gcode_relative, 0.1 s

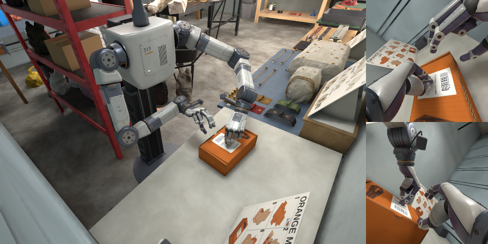R 459 0 917, 83 -24 -51, 51 -5 86, 63, tips 15 6 123, 24 83 126, 6 83 125, -10 40 65, -22 39 59. L 555 33 873, 7 -21 -98, -26 94 -22, 0, tips 16 -46 122, 24 -51 126, 7 -49 124, -10 -43 56, -22 -42 51. Base. Camera 901 -546 1555, -57 51 -65, 70 72 -5

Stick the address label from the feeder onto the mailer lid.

T1 G91 G1 X1.9 Y-21.9 Z6.1 A1.1 B0.7 C2.6 S63.2
T2 G91 G1 X-9.4 Y-0.5 Z-0.2
